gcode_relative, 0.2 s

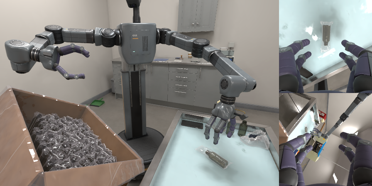R 491 -418 504, 11 95 -29, -36 31 88, 89, tips 22 -54 176, 22 54 176, -22 54 176, -22 -54 176. L 790 173 147, 3 -10 -99, 21 -97 11, 96, tips 22 58 176, 22 -57 176, -22 -57 176, -22 57 176. Camera 1244 -386 619, -89 29 -36, 32 95 -3

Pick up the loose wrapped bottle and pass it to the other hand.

T1 G91 G1 X9.6 Y2.1 Z-15.8 A1.6 B-0.6 C0.6 S89.4
T2 G91 G1 X2.2 Y-0.3 Z-23.4 A0.0 B0.0 C0.0 S95.9
